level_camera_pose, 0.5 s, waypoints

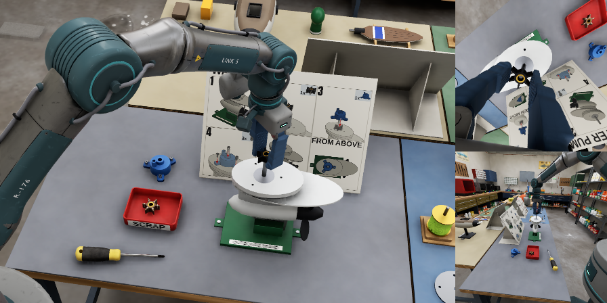R 100 928 871, 0 100 -1, -57 1 82, 36. Base. Camera 1192, 2 73 68, 100 -3 0
R525732468500600499443501582036 B500500500

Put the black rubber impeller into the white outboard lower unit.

R525735468500600499443501582035
